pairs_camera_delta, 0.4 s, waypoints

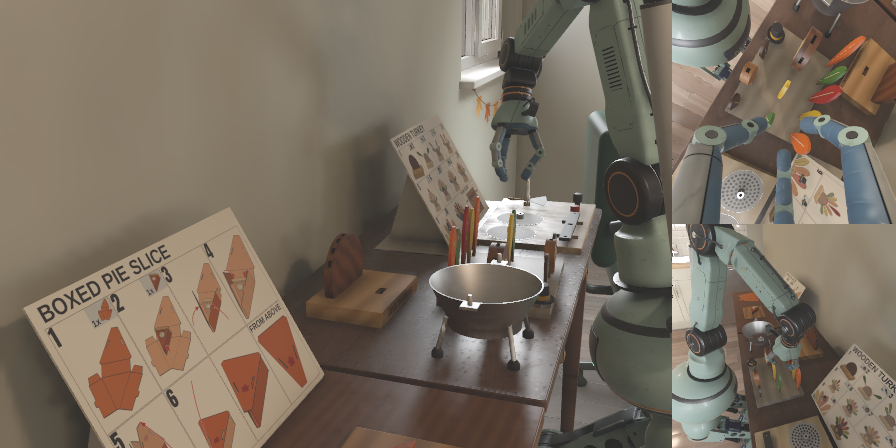R 363 -107 1554, -12 99 -11, -94 -7 35, 43, tips 0 -30 146, 26 15 147, -26 15 147. Base. Camera 560, -3 -96 -28

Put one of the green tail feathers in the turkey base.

position x=+2 y=+16 z=+5 rotation rx=+0.6 ry=+0.5 rz=+0.0 grip=+1 thumb thumb_x=+0 thumb_y=+0 thumb_z=+1 index index_x=+1 index_y=+0 index_z=+0 middle middle_x=-1 middle_y=+0 middle_z=+0 | base forward=+0 left=+0 turn_left=+0.0
